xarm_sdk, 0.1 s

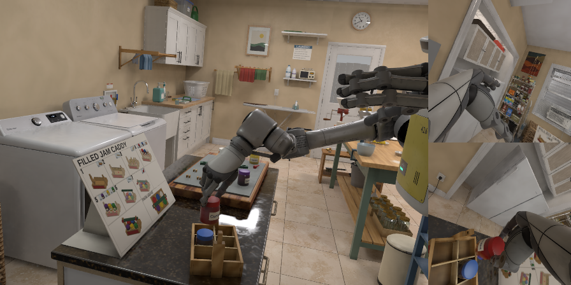R 656 204 1121, 30 -15 -94, 43 90 0, 26, tips 14 22 134, 16 78 135, 7 49 67, -11 46 60. L 390 471 1434, 87 -37 -34, -49 -78 -40, 104, tips 9 10 133, 25 -112 135, 6 -113 135, -11 -113 131. Base. Camera 497 975 1465, 20 -95 -23, -97 -23 9
right.set_servo_cartesian([656.3, 203.5, 1121.2, -179.7, 19.3, 154.3])
right.set_gripper_position(210)
right.move_thumb(13.9, 21.7, 133.6)
right.move_index(15.7, 78.4, 135.2)
right.move_middle(7.0, 48.8, 67.5)
right.move_ring(-10.7, 46.3, 59.9)
left.set_servo_cartesian([390.4, 471.0, 1433.8, -130.6, -58.5, -76.9])
left.set_gripper_position(850)
left.move_thumb(8.8, 9.9, 133.1)
left.move_index(24.9, -112.5, 134.8)
left.move_middle(6.5, -112.5, 135.3)
left.move_ring(-11.4, -113.2, 131.3)
base.move(0.0, 0.0, 0.0)

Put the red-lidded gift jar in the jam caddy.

right.set_servo_cartesian([657.7, 218.3, 1081.9, -180.4, 19.4, 154.2])
right.set_gripper_position(85)
right.move_thumb(15.9, 64.8, 117.6)
right.move_index(24.7, 29.3, 112.3)
right.move_middle(7.0, 48.6, 68.1)
right.move_ring(-10.6, 45.5, 60.6)
left.set_servo_cartesian([390.6, 470.2, 1434.1, -130.4, -58.5, -77.1])
base.move(-0.1, 0.1, 0.0)
